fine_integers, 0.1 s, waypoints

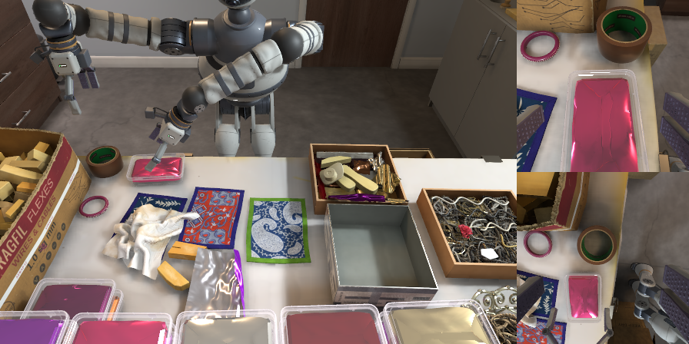R 374 -402 231, 0 0 -100, -100 -9 0, 120. L 416 -243 78, 4 -64 -77, -100 -6 0, 120. Camera 1201 77 749, -73 -1 -68, -1 100 0
37365,-40163,23122,23140,-21240,7,11962,41605,-24334,7842,18842,-17697,6765,12000

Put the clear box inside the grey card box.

37387,-40124,23084,23088,-21219,-18,11960,41550,-24455,7243,18841,-17689,6847,12000
